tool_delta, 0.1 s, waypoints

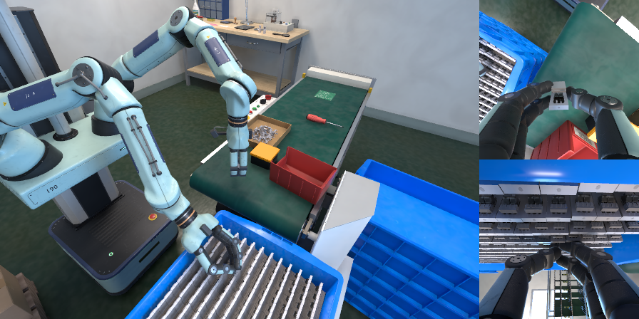R -1 647 309, 67 64 -38, 53 -6 84, 0, tips 0 -8 176, 15 9 179, -15 5 176. L 9 536 604, 2 100 -4, -8 4 100, 17, tips 0 20 176, 15 -19 178, -15 -20 178. Camera 1381, 2 64 77, 100 -3 0

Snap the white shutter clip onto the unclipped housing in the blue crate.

R501500501499500500500t500506497i500492497m500498499 L500500500500500500485t500477489i500517493m500517494
